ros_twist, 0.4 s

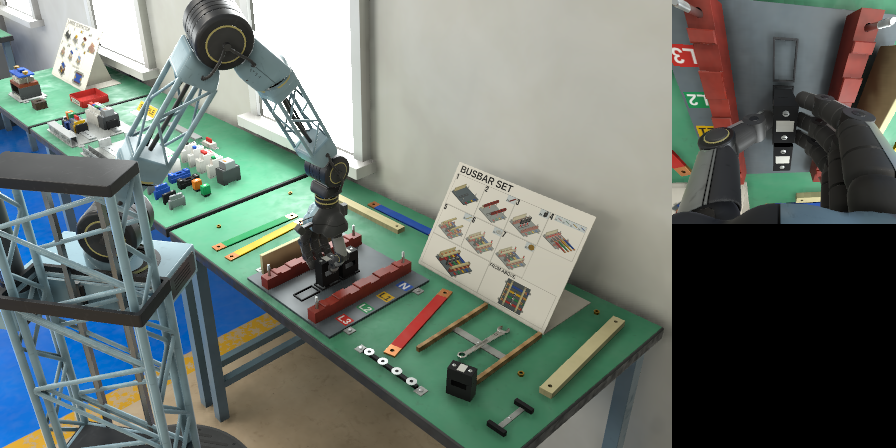R 358 -395 81, 4 6 -100, 58 81 7, 24, tips 0 -24 176, 30 23 178, 0 23 178, -30 23 178. Base. Camera -1123 -823 1066, 84 23 -49, 24 -97 -4

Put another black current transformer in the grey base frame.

twist: {linear: {x: -0.001, y: -0.001, z: -0.019}, angular: {x: 0.00, y: 0.00, z: 0.00}}
gripper: {position: 0.009}
thumb: {thumb_x: 0.000, thumb_y: 0.000, thumb_z: 0.000}
index: {index_x: 0.000, index_y: 0.000, index_z: 0.000}
middle: {middle_x: 0.000, middle_y: 0.000, middle_z: 0.000}
ring: {ring_x: 0.000, ring_y: 0.000, ring_z: 0.000}
cmd_vel: {linear: {x: 0.000, y: 0.000}, angular: {z: 0.000}}
